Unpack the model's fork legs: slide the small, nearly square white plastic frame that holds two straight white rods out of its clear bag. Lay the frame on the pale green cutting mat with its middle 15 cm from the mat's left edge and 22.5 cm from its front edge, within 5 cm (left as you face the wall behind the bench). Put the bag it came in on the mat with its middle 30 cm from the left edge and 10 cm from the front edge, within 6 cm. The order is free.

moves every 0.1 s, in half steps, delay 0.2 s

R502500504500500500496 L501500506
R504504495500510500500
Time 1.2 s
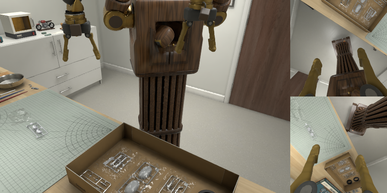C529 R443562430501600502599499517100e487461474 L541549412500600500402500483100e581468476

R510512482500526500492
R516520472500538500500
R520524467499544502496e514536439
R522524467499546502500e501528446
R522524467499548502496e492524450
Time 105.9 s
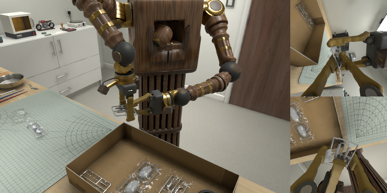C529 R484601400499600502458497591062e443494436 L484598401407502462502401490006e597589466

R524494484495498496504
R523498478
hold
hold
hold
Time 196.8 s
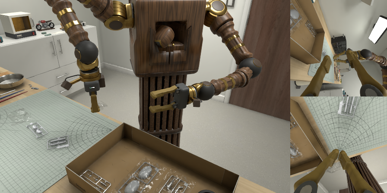C529 R452603409501600500470501596001e420491451 L507589399408500460504400491045e616583469

R387514580500496503500
R388512579500496503500
R390514580500496503500e480496540 L500498503
R395522577500496503500e504486511
R402530572e520488483
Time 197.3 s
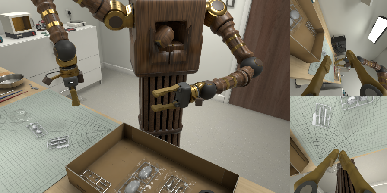C529 R429607425501600499468501595001e404492469 L508589400408500460504400491045e618582470

R415538559e516504464
R425546553e502524463
R434552549e486542470
R442552545
R460536532
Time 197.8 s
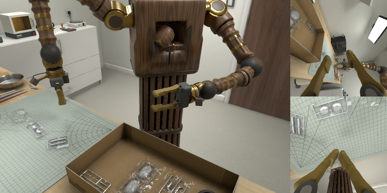C529 R410615439501600500467501594001e406488471 L508589399408500460504400491045e618582470

hold
R495502506
R499498504
hold
hold
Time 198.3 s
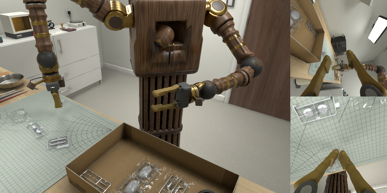C529 R404621443500600500467500594001e403493470 L508589399408500460504400491045e618582470

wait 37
R499516504
R501530506
R501540506
R501536506
R501530506
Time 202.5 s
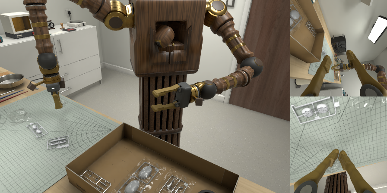C529 R404623443500600500467500594001e403495468 L508589400408500460504400491045e618582470

R501522508500498500523
R502514507
hold
hold
R501500506500500500527
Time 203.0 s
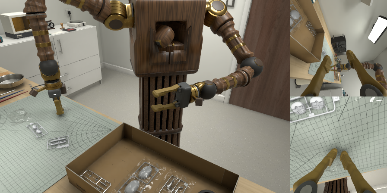C529 R404629444500600500466500594018e404500462 L508589399408500460504400491045e618582470

hold
R499498504
R500498503
R502498504499500502528
hold
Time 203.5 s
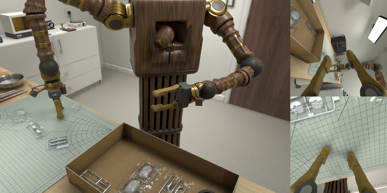C529 R404630444501600501466500594051e403500463 L508589399408500460504400491045e618582470

hold
R502500504
hold
hold
hold
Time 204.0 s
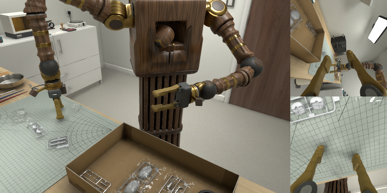C529 R404629443500600500466500594079e404500461 L508589399408500460504400491045e618582470

hold
hold
R502502507
hold
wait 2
R522502518500500500518
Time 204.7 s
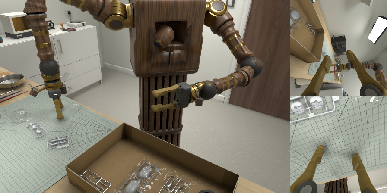C529 R404629444500600500466500594079e405500461 L508589399408500460504400491045e618582470

R543504530501500498519e597506388
R560504537e641516357
R566504534
R565506538498500499500
R556504536498500499500
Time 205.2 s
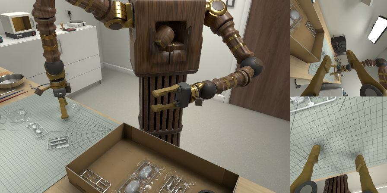C529 R410629446500600501466499594098e420499445 L508589399408500460504400491045e618582470

R538502526
R521502515
hold
hold
hold
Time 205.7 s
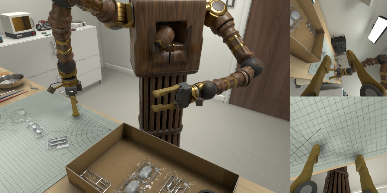C529 R419630451500600500466500594098e436505433 L508589399408500460504400491045e618582470

R502500504500500500467
hold
hold
hold
R502500507500500500472
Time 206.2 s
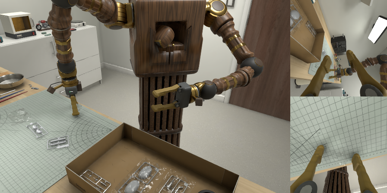C529 R419630451500600500466500594070e436505433 L508589399408500460504400491045e618582470

hold
hold
R502502504
hold
hold
hold
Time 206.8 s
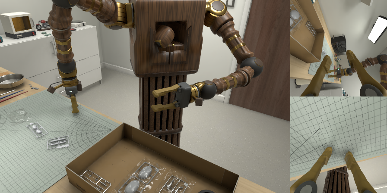C529 R419630451500600500466500594037e436505433 L508589399408500460504400491045e618582470

hold
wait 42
R502500507500500500490
R502500507500500500490
R502502507500500500490
R502502507500500497490
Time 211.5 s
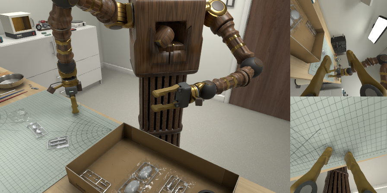C529 R419630451500600500466500594033e436505433 L508589399408500460504400491045e618582470

R501502506500500497490
R501500506498500499496
R501500506500500500500
hold
hold
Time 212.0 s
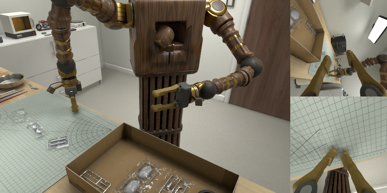C529 R418630451500600500466500594014e436505434 L508589400408500460504400491045e618582470

hold
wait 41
R499500504
R494498501
R482498493
R475498487
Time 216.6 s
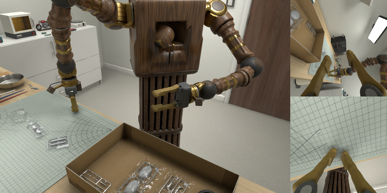C529 R418630451500600500466500594014e436504434 L508589399408500460504400491045e618582470

R467500483501500498500
R466502482e400480571
R463504482e369486602
R464504481e356502625
R473506486e384516606
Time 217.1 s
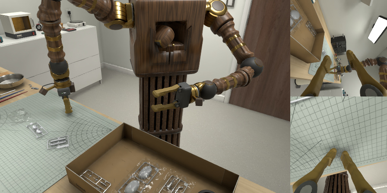C529 R412629446501600501466500594014e426500441 L508589399408500460504400491045e618582470

R485506490499500502500e426524568
Re467522527
hold
hold
R502500507
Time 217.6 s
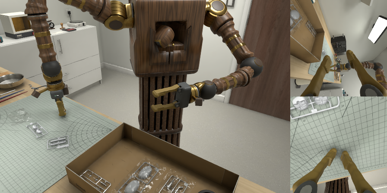C529 R407630443501600500466500594014e406500459 L508589399408500460504400491045e618582470

hold
hold
R502502507500500500512
hold
hold
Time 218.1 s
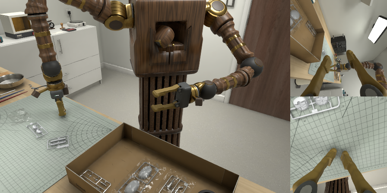C529 R407630443501600501466500594014e406500460 L508589399408500460504400491045e618582470

hold
R502500504499498502516
hold
hold
hold
